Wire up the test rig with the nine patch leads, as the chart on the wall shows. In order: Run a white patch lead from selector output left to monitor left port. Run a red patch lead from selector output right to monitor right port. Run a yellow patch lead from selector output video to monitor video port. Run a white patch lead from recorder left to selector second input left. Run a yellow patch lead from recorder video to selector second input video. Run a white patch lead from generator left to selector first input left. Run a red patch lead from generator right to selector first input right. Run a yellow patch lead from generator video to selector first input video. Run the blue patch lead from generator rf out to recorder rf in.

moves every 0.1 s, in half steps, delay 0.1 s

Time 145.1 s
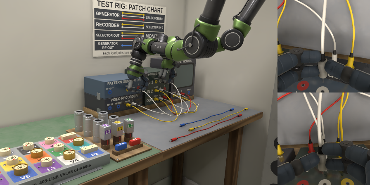C513 R541566610500600503427502431004t500486626i512506630m488508629e612504575 L503571577523594526424534444004t500510626i512488629m488488630e559509505

R488498514 L490496516502500499500
R484498517 L485496519
R486500517 L485498519
R490500514 L490500514
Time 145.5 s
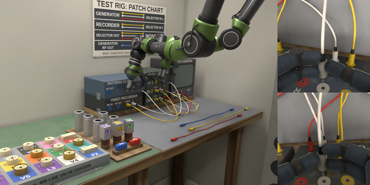C513 R539566613500600503427502431004t500486626i512506630m488508629e609502576 L501571579523594526424534445004t500510626i512488629m488488630e556508508

R493500511 L491498511
R492498509 L494498508
R494498508 L496498507
L497498505
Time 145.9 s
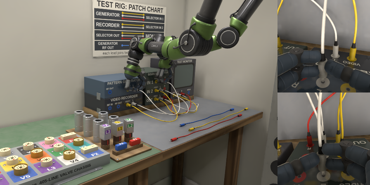C513 R537566614500600503427502431004t500486626i512506630m488508629e607501577 L500571581523594526424534445004t500510626i512488629m488488630e555507509

hold
R499498502
hold
hold
hold
